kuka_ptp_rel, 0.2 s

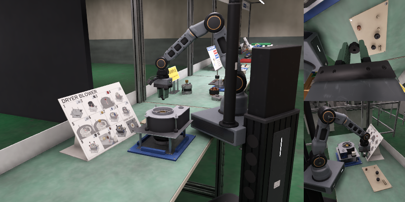R joints -41 14 118 0 47 -69, 351 253 179, 1 0 -100, 94 35 1, 27. Torso joints 529. Base. Camera -864 1072 550, 82 -50 -26, -53 -85 -3

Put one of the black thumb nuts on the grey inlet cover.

PTP_REL {A1 -6.21, A2 -3.89, A3 2.19, A4 -0.11, A5 1.87, A6 -11.95}
GRIP(0.0)
